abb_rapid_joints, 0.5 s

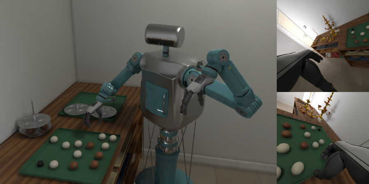R joints 34 34 -39 125 18 -92 61, 477 -166 89, 3 14 -99, 99 -16 0, 45, tips 15 17 124, 22 77 125, 4 77 125. L joints 23 81 38 119 91 -107 25, 358 440 402, 0 0 -100, -100 0 0, 96, tips 15 12 123, 21 -106 124, 4 -106 125. Torso joints 280. Base. Camera 1117 1003 841, -59 -71 -38, -77 63 2
T_ROB_R: MoveAbsJ [34.0,34.2,-38.7,124.8,17.7,-91.6,60.6], vmax, fine, tool0;
T_ROB_R: g_MoveTo 45.5;
T_ROB_R: Set_thumb [15.4,16.8,124.2];
T_ROB_R: Set_index [21.6,77.4,124.8];
T_ROB_R: Set_middle [4.1,77.1,124.8];
T_ROB_L: MoveAbsJ [23.2,81.4,38.0,119.3,90.6,-107.4,25.0], vmax, fine, tool0;
T_ROB_L: g_MoveTo 96.0;
T_ROB_L: Set_thumb [15.1,12.0,123.1];
T_ROB_L: Set_index [21.2,-105.6,124.2];
T_ROB_L: Set_middle [4.1,-106.2,125.3];
Set_torso [280.2];
Set_base [0.0,0.0,0.0];

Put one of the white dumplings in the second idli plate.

T_ROB_R: MoveAbsJ [37.0,24.5,-55.8,128.6,9.8,-98.4,55.1], vmax, fine, tool0;
T_ROB_R: g_MoveTo 45.4;
T_ROB_R: Set_thumb [15.5,16.5,124.2];
T_ROB_R: Set_index [21.6,77.5,124.8];
T_ROB_R: Set_middle [4.1,77.2,124.7];
T_ROB_L: MoveAbsJ [23.2,81.3,38.0,119.3,90.5,-107.4,24.9], vmax, fine, tool0;
Set_base [-0.2,0.0,0.0];
